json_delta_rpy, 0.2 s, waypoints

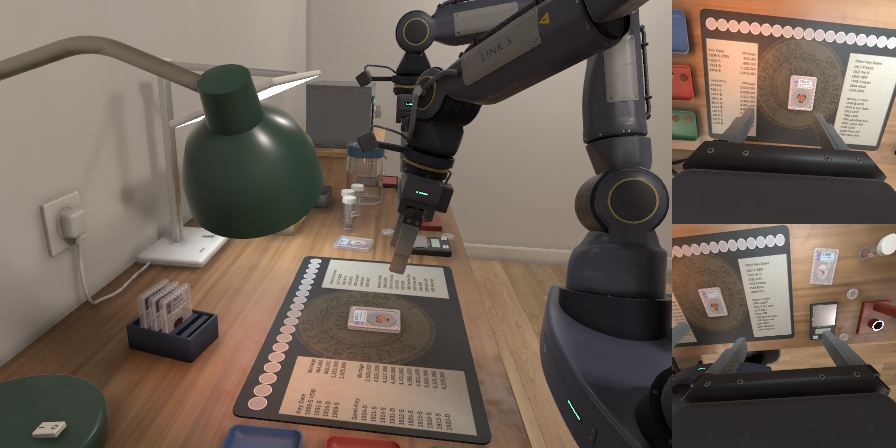R 406 -316 231, 0 0 -100, 0 -100 0, 110. L 413 -56 148, 21 1 -98, 0 -100 -1, 84. Camera 430 592 415, 11 -94 -33, -99 -13 3

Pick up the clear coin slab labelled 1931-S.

{"right": {"position": {"x": 0.1, "y": -0.2, "z": -0.2}}, "left": {"position": {"x": 10.2, "y": -30.5, "z": -47.9}, "rotation": {"roll": -0.4, "pitch": -2.4, "yaw": 0.0}}}
